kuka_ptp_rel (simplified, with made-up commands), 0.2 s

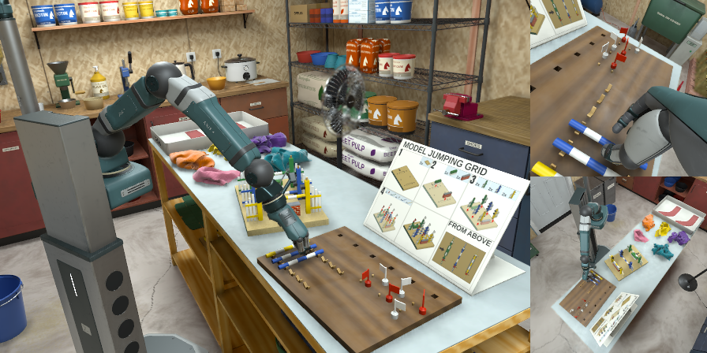R joints 85 50 86 16 39, 154 -642 67, 37 9 -92, -42 -87 -25, 10, tips 15 29 124, 15 65 125, 7 43 74. Torso joints 703. Base. Camera -702 -1179 684, 74 55 -37, 57 -82 -7

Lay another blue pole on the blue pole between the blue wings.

PTP_REL {A1 0.00, A2 0.03, A3 -0.06, A4 0.04, A5 0.00}
GRIP(10.6)
